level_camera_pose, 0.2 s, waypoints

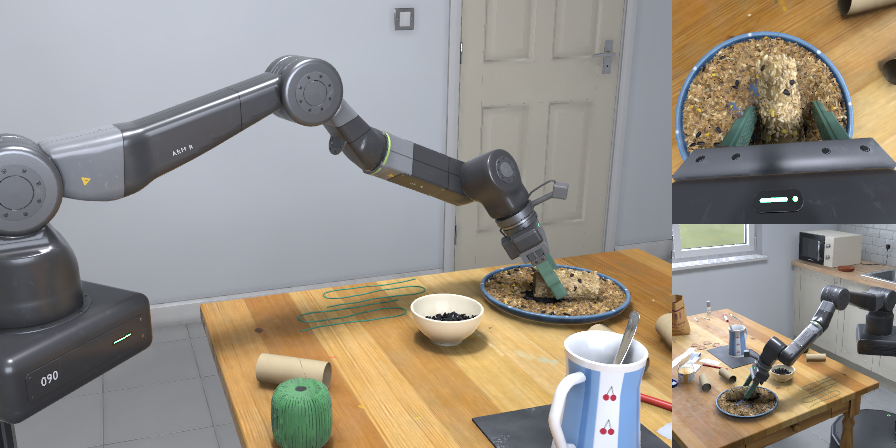R 377 487 1231, 53 84 -10, -18 0 -98, 72. Camera 534, -1 29 96, 100 2 0
R594622558553584490482500402072

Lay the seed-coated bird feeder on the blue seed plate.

R592615558
